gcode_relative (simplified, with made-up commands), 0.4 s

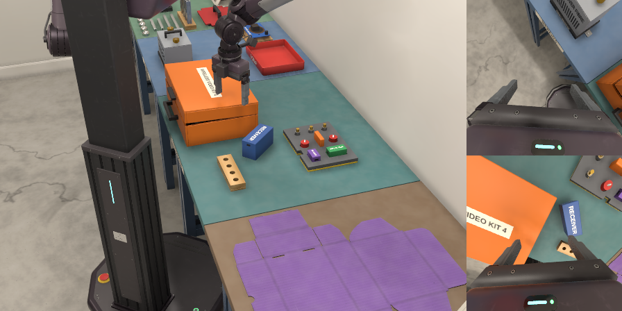R 175 -227 965, 0 0 -100, -32 -95 0, 98. L 338 336 970, 34 0 -94, 0 -100 0, 110. Base. Camera -1229 -908 1817, 74 36 -57, 42 -91 -3

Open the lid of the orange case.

T1 G91 G1 X14.8 Y95.8 Z0.9 A0.2 B-0.3 C-10.1 S97.7
T2 G91 G1 X0.0 Y0.6 Z-0.2
